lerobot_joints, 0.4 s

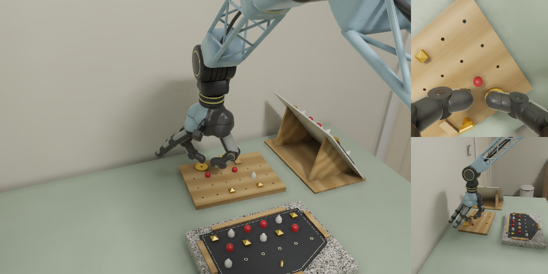R joints 14 63 -1 67 4 47 -50, 891 -207 57, 5 2 -100, 84 54 6, 14, tips 0 -20 158, 30 124 157, 0 17 160, -30 125 157. Torso joints 594. Camera 204 274 640, 71 -49 -52, -57 -82 0
{"j1.pos": 14.1, "j2.pos": 63.2, "j3.pos": -1.1, "j4.pos": 67.2, "j5.pos": 4.1, "j6.pos": 47.0, "j7.pos": -50.1, "grip.pos": 9, "thumb_x.pos": 0.0, "thumb_y.pos": -19.6, "thumb_z.pos": 158.0, "index_x.pos": 30.3, "index_y.pos": 124.3, "index_z.pos": 157.1, "middle_x.pos": 0.0, "middle_y.pos": 17.3, "middle_z.pos": 159.6, "ring_x.pos": -30.3, "ring_y.pos": 124.8, "ring_z.pos": 156.9, "t1.pos": 593.6}

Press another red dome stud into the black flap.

{"j1.pos": 14.1, "j2.pos": 65.5, "j3.pos": -0.9, "j4.pos": 66.8, "j5.pos": 4.0, "j6.pos": 45.3, "j7.pos": -50.0, "grip.pos": 9, "thumb_x.pos": 0.0, "thumb_y.pos": -19.7, "thumb_z.pos": 158.1, "index_x.pos": 30.3, "index_y.pos": 124.4, "index_z.pos": 157.0, "middle_x.pos": 0.0, "middle_y.pos": 17.4, "middle_z.pos": 159.5, "ring_x.pos": -30.3, "ring_y.pos": 124.7, "ring_z.pos": 157.0, "t1.pos": 593.6}
